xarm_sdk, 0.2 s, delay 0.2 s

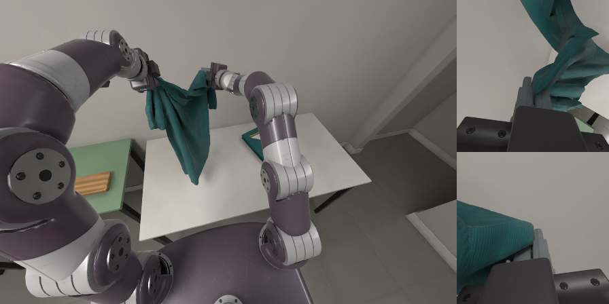R 750 -85 1505, 89 43 -16, 28 -25 93, 6. L 570 98 1580, 73 -14 -67, -68 -4 -73, 7. Base. Camera 17 -17 1860, 60 -14 -79, -23 -97 0
right.set_servo_cartesian([750.3, -84.7, 1505.0, 99.7, -20.1, 112.5])
right.set_gripper_position(58)
left.set_servo_cartesian([569.8, 97.7, 1580.2, -132.7, -7.1, -94.2])
left.set_gripper_position(61)
base.move(0.0, 0.0, 0.0)

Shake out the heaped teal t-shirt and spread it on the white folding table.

right.set_servo_cartesian([746.4, -115.0, 1533.6, 100.5, -15.1, 103.4])
right.set_gripper_position(42)
left.set_servo_cartesian([568.8, 105.7, 1579.8, -132.6, -6.2, -93.8])
left.set_gripper_position(41)
base.move(-0.1, -0.1, 0.0)
